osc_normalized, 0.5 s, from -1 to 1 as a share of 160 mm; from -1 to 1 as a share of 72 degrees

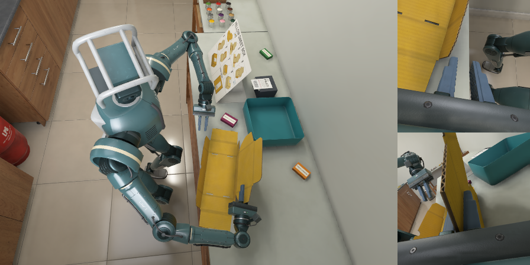R 556 -158 141, -5 100 1, 96 5 -28, 2. L 320 128 86, 9 -63 -77, -99 -12 -2, 20. Base. Camera 366 -499 1142, -5 49 -87, 98 20 6

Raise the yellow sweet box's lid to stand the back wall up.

[-0.001, -0.003, -0.033, 0.000, 0.000, 0.000, 0.99, -0.044, -0.168, -0.331, -0.003, -0.002, 0.026, 1.00, 0.000, 0.000, 0.000]
